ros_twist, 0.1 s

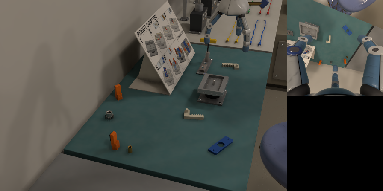R 379 49 348, 0 0 -100, 0 100 0, 127, tips 0 -71 147, 62 36 147, -62 36 147. Camera 23 1076 817, 47 -70 -54, -84 -54 -4

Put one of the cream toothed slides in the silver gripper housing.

twist: {linear: {x: 0.140, y: -0.005, z: 0.015}, angular: {x: 0.00, y: 0.01, z: -0.06}}
gripper: {position: 0.112}
thumb: {thumb_x: 0.000, thumb_y: 0.015, thumb_z: 0.009}
index: {index_x: -0.039, index_y: -0.023, index_z: 0.009}
middle: {middle_x: 0.039, middle_y: -0.023, middle_z: 0.009}
